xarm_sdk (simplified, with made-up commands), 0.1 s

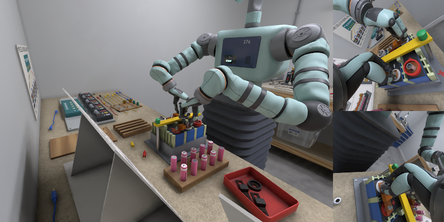R 368 -53 121, 0 0 -100, -62 79 0, 7, tips 12 26 104, 13 55 105, 5 36 59. L 422 51 120, 0 0 -100, -41 91 0, 3, tips 12 -28 105, 13 -52 105, 6 -36 62. Base. Camera 831 476 378, -55 -76 -34, -81 58 2
right.set_servo_cartesian([367.9, -53.3, 121.3, -179.9, -0.1, -141.9])
right.set_gripper_position(77)
right.move_thumb(11.9, 25.5, 104.4)
right.move_index(13.0, 54.5, 105.4)
right.move_middle(5.3, 36.3, 59.1)
left.set_servo_cartesian([422.3, 51.0, 120.1, 179.9, 0.0, -155.9])
left.set_gripper_position(33)
left.move_thumb(12.5, -28.2, 104.6)
left.move_index(13.0, -51.8, 105.4)
left.move_middle(5.7, -36.0, 62.2)
base.move(0.0, 0.0, 0.0)

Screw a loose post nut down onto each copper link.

right.set_servo_cartesian([368.0, -53.1, 121.8, -179.9, -0.1, -121.0])
right.set_gripper_position(17)
right.move_thumb(12.8, 27.3, 104.4)
right.move_index(13.5, 49.4, 105.4)
right.move_middle(4.7, 36.3, 62.0)
left.set_servo_cartesian([423.6, 50.9, 119.7, 179.9, -0.1, -154.1])
left.set_gripper_position(0)
left.move_thumb(14.0, -37.1, 101.5)
left.move_index(14.5, -42.9, 102.4)
left.move_middle(5.7, -36.5, 60.1)
